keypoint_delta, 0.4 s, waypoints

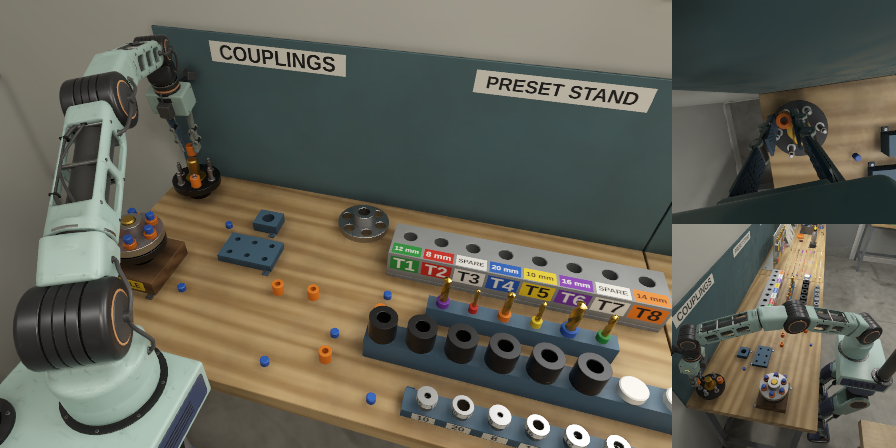R -402 664 1097, 3 98 20, 99 0 -17, 25. Base. Camera 797, 0 66 75, 100 1 0

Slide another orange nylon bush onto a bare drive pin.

R500504500508501499492501501 B500500500
